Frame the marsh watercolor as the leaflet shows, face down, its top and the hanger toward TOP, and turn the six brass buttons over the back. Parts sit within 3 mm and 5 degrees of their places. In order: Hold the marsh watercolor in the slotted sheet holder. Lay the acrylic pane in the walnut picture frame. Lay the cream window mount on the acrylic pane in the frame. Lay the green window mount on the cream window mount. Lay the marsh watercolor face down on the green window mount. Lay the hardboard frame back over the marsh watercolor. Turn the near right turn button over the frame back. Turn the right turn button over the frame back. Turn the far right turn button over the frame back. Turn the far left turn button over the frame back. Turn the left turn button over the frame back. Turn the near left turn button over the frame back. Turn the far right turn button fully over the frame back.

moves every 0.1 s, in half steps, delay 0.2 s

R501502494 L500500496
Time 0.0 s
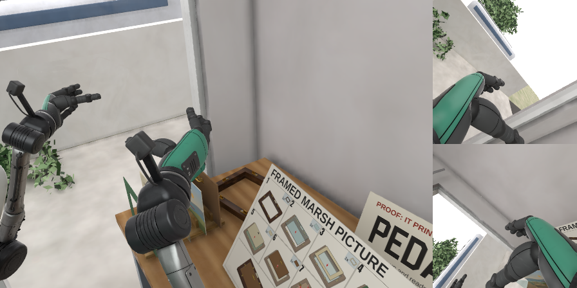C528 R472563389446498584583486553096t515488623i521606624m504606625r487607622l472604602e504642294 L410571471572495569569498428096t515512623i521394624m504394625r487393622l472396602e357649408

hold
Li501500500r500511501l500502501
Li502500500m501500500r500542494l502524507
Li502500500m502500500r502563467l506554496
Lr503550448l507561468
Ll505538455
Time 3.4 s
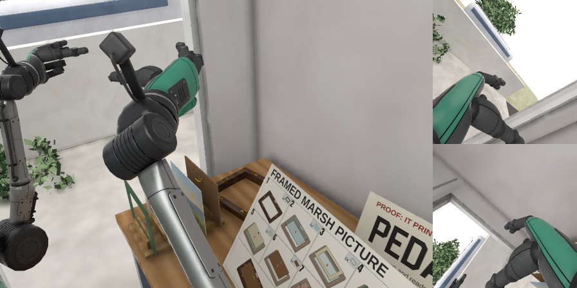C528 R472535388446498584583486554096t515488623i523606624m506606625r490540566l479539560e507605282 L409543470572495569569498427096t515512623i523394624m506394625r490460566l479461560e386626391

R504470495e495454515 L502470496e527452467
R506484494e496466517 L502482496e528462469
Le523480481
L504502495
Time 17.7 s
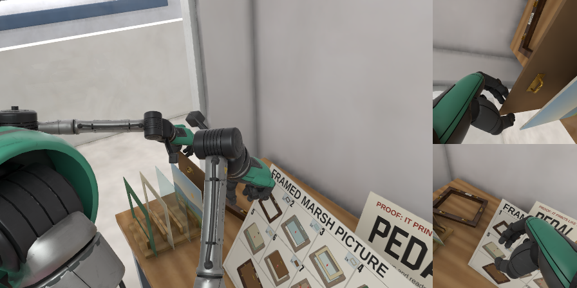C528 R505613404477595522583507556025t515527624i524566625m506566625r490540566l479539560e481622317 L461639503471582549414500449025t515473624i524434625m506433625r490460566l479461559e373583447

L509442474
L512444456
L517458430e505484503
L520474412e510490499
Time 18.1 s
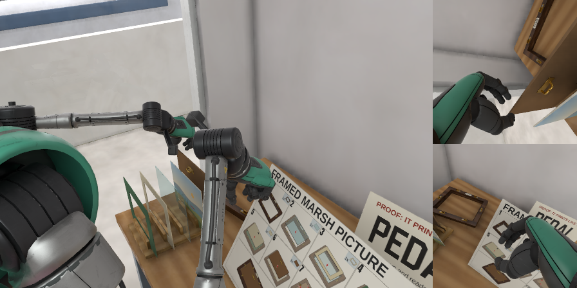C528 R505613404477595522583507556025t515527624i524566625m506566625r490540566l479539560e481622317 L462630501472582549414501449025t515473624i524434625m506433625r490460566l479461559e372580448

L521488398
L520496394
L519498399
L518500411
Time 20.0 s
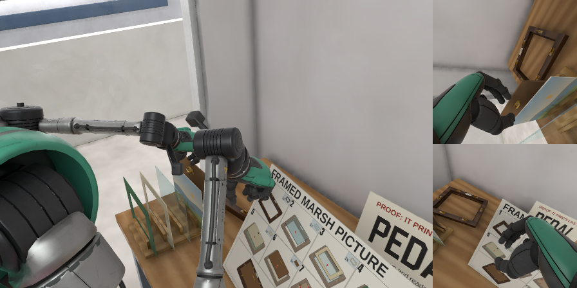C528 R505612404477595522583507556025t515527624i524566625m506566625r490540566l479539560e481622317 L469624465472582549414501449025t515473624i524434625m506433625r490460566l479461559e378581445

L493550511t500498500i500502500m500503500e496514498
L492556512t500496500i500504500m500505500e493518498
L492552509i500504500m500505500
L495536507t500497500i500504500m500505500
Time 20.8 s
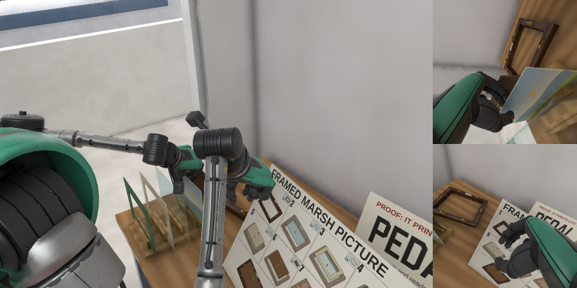C528 R505612404477595522583507556025t515527624i524566625m506566625r490540566l479539560e481622317 L468639468471582549414499449012t515468624i524440625m506441626r490460566l479461559e377586444

Lt500497500i500505500m500505499
Lt500497500i500505500m500504500
Lt500497500i500505500
Lt500496500
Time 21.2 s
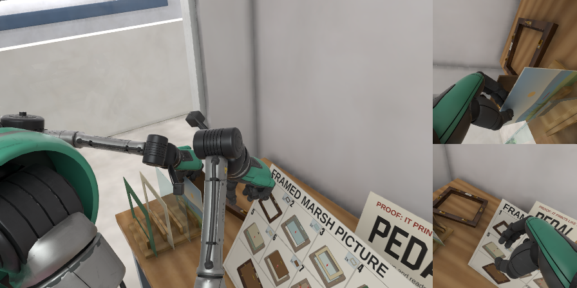C528 R505612404477595522583507556025t515527624i524566625m506566625r490540566l479539560e481622317 L467639468471582549414499449003t515464624i524446625m506448625r490460566l479461559e377586444

L500494500t500497499i499501499m500502499
L500484500t501491497i498504498m500505497r500499498l500500498
L500464500t502485494i498507497m499508496r500500497l501500497
L500442500t502485494m499507496
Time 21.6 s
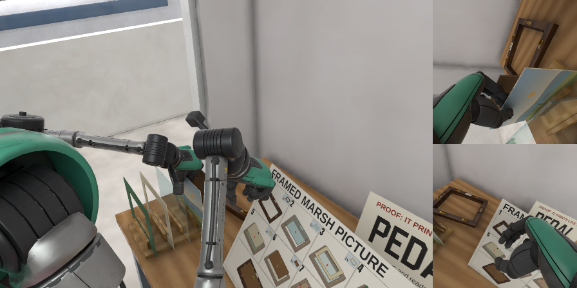C528 R505613404477595522583507556025t515527624i524566625m506566625r490540566l479539560e481622317 L467638468471582549414499449000t515463624i524448625m506449625r490460566l479461559e377586444

L503418497495498497500t501484494i498507497m499508496r500500497l501499497
L506402492486498493500r500500497e498460513
L512390487475498490500t501485495l500500498e499458511
L519386479466498485500r499500497l500500498e502460509
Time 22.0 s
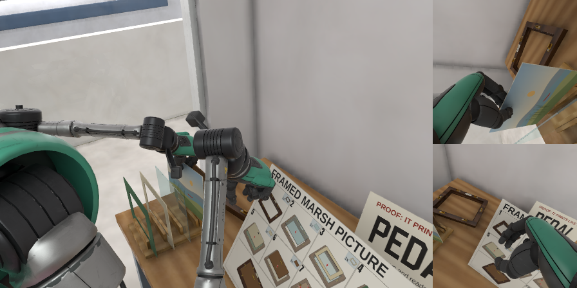C528 R505613404477595522583507556025t515527624i524566625m506566625r490540566l479539560e481622317 L468628467471583548414499449000t515461624i523449625m506449625r491460563l479461556e376582446

L522386473456496480500e507468505
L526384472452496475500i499508497r500499497l500499498e510470502
R497498508 L526382488458498470500
R490498522503498503500 L527378513474500464500
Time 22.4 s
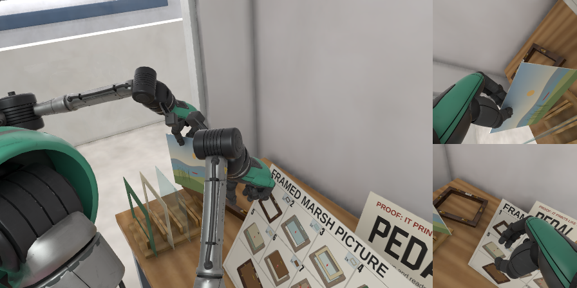C528 R505613404477595522583507556025t515527624i524566625m506566625r490540566l479539560e481622317 L471606463480594528415497448000t515461624i523448625m506449625r490460559l479460553e377574447

R478498548505496506500 L525380542490500458500r500499499l500499499
R461498578508492509500 L523386564505502456500
R444500603509492511500 L521394577515504456500
R431502617511494509500 L519402584520504456500i498507497r499499499
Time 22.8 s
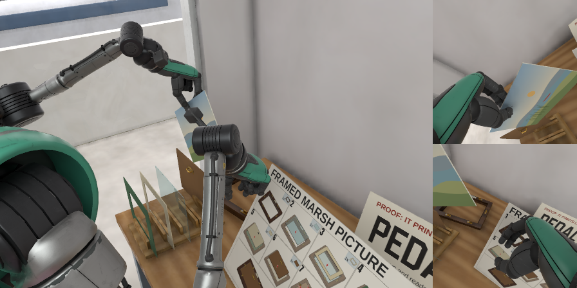C528 R502612410474594523581508558025t515527624i524566625m506566625r490540566l479539560e482622321 L478579465507599509415511448000t515461624i524449625m506449625r490459557l478459552e377569448

R420506619511498507500 L518410582525504458500
R407510613510502502500 L517418578527502461500e485492507
R397514604509506498500 L512434563524502469500e488494505
R389516595506512492500 L506456544517500477500e493498504
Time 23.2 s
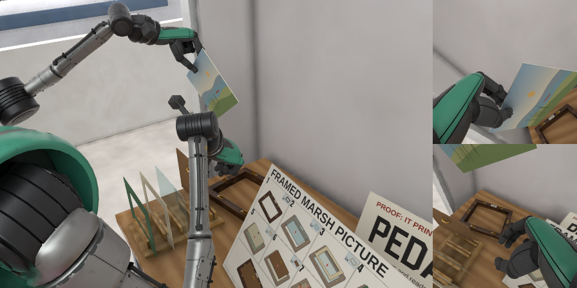C528 R488613434468590528579509561025t515527624i524566625m506566625r490540566l479539560e481622337 L484560482536591522421542455000t515461624i524449625m506449625r490458556l478458551e373567450

R391522582504514489500 L505476525510500487500
R400530567502516487500e472492556
R427534544502512490500e487492534
R463532521500508494500e493498511
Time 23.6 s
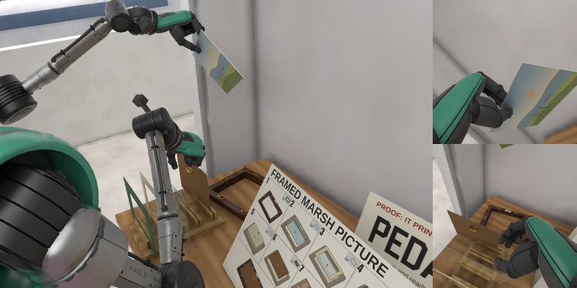C528 R467617452475591533583503555025t515527624i524566625m506566625r490540566l479539560e473623353 L485551491548583530428556460000t515461624i524449625m506449625r490458556l478458551e372566451

R488524505
R497512500
hold
hold
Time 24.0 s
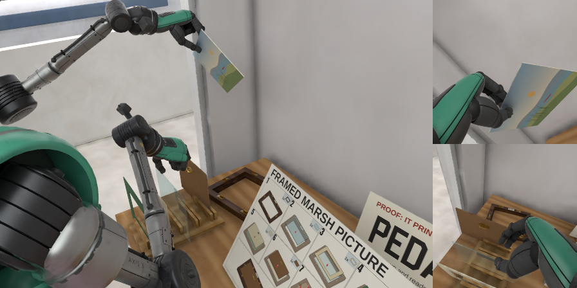C528 R459623457480592534586500551025t515527624i524566625m506566625r490540566l479539560e470622357 L486551490548582531428557460000t515461624i524449625m506449625r490458556l478458551e372566451

hold
hold
hold
R500496500
R500494503
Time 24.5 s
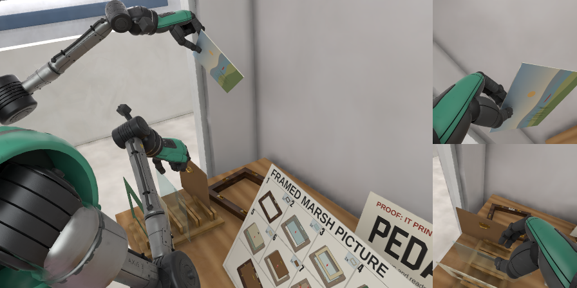C528 R459623457480592534586500551025t515527624i524566625m506566625r490540566l479539560e470622357 L486551490548582531428557460000t515461624i524449625m506449625r490458556l478458551e372566451

hold
hold
hold
R499500498
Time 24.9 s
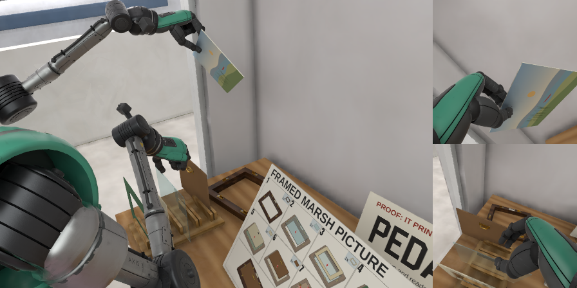C528 R459623457480592534586500551025t515527624i524566625m506566625r490540566l479539560e470622357 L486551490548582531428557460000t515461624i524449625m506449625r490458556l478458551e372566451

R499506498
R499514498
R499530498501500502500
R499542498
R497550500503500500500
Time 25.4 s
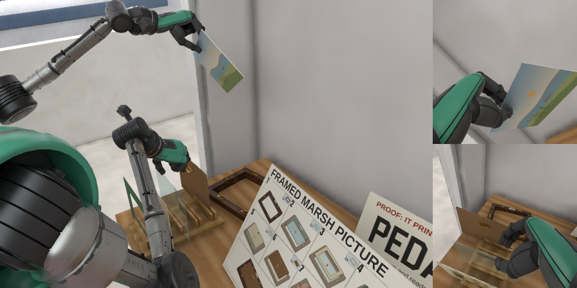C528 R459625457480592534586500551025t515527624i524566625m506566625r490540566l479539560e470623357 L486551490548582531428557460000t515461624i524449625m506449625r490458556l478458551e372566451

R497550503t500502500i500499500m500497500
R495546504t500505500i500497500m500495500 Lt500485494m500509495r500499499
R495538504m500495500
R497526503t500504500i500496500m500495500
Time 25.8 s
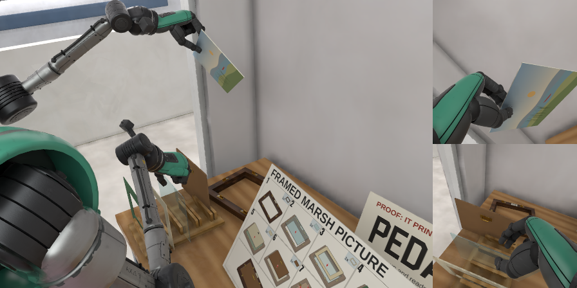C528 R459635457479591535586500551023t515528624i524566625m506565625r490540566l479539560e469625352 L486551490548582531428557460000t515461624i524449625m506449625r490458556l478458551e372566451

R498516501t500504500i500496500m500495500
Rt500504500i500496500m500495500
R500502500t500504500i500496500m500495500
Rt500504500i500496500m500495500
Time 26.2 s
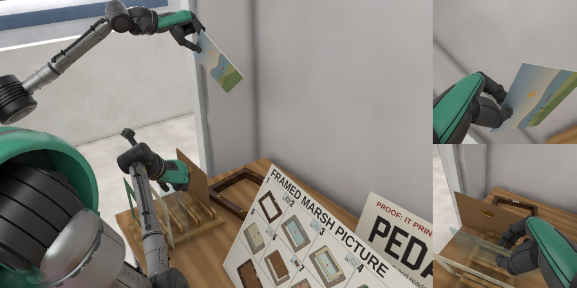C528 R458639458479591535586500551013t515533624i524562625m506559626r490540566l479539560e468626350 L486551490548582531428557460000t515461624i524449625m508450625r490457556l478458551e372566451

Rt500504500i500496500m500495499
Rt500504500i500496500 Lt501485494i498506498m497509495
Rt500499500i500496500m500499500
Rt500499500i500496500
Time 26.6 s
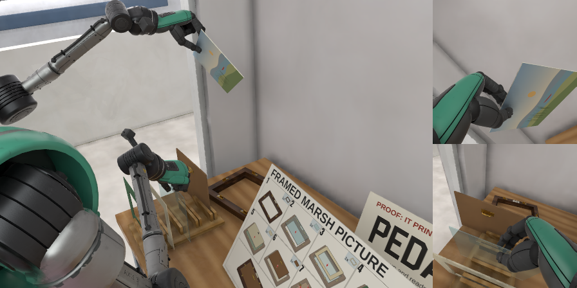C528 R458640458479591536586500551002t515537625i524556625m506553625r490540566l479539560e468626350 L486551490548582531428557460000t515461624i524449625m508450625r490457556l478458551e372566451

R500494500t500504499i500499500m500498499
R500482500t501512496i499498498m500495497r500500498l500501498
R500462500t502518494i498495497m499492496r500500497l500500497e509492516
R500438500t502519493i498493497m499491495r500500497l501500497e511488525
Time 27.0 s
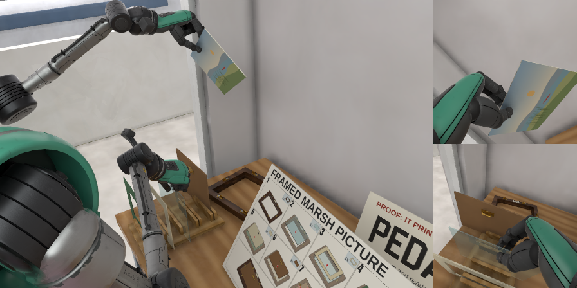C528 R458639458479591535586500551000t515538624i524553625m506552625r490540566l479539560e468626350 L486551490548582531428557460000t515461624i523448626m505450625r490457556l478458551e372566451

R503416500502500499500t502517493r500500497l501500497e512484532
R510398499507498496500t502516494r500500497
R518388500513494491500i498492497r500500497l500500498
R527382498517492486500r500500497l500500498
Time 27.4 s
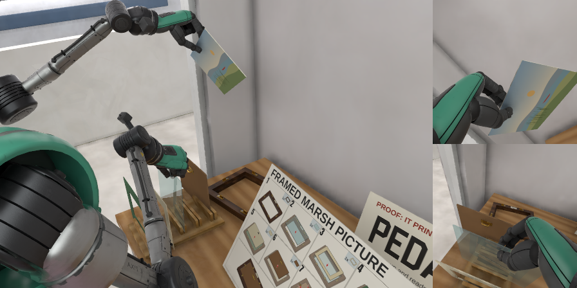C528 R459629458480591536586499551000t515541624i523554625m506552625r490540563l479539556e469624355 L486551490548582531428557460000t515461624i523448626m505450625r490457556l478458551e372566451

R527396498517492486500
R520428499512494490500t501516494r500501497l500501498
R528448505514494488500e528484499
R553444515520492480500
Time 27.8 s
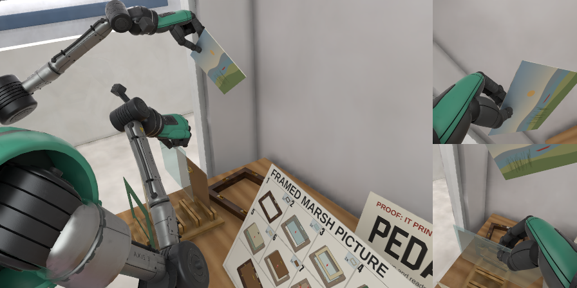C528 R464604458486588545583486554000t515540624i522553625m506552625r490540559l479539553e474619359 L486551490548582531428557460000t515461624i523448626m505450625r490457556l478458551e372566451

R583458532522492473500r500501499l500501499
R603492549521494469500
R610536561517498470500 Lt500486495
R606564565513502473500r499501499l500501499
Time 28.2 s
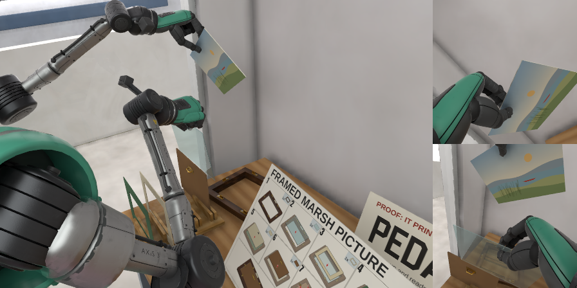C528 R476595463496583555576467555000t515540624i522554625m506552625r490541557l478541552e481616358 L486551490548582531428557460000t515461624i523448626m505450625r490457556l478458551e372566451

R597582564510504475500e509498489
R590590562507504478500
R581594557504504480500
R570594551504504483500
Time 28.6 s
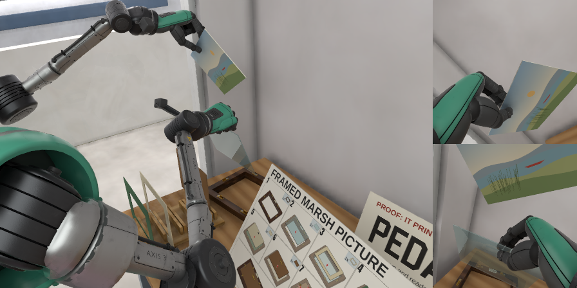C528 R495606475509578561570451552000t515541624i522554625m506552625r490542556l478542551e485615354 L486551490548582531428557460000t515461624i523449626m505450625r490457556l478458551e372566451

R555592540504504486500
R539586530505504490500
R520572517503502495500
R508552506
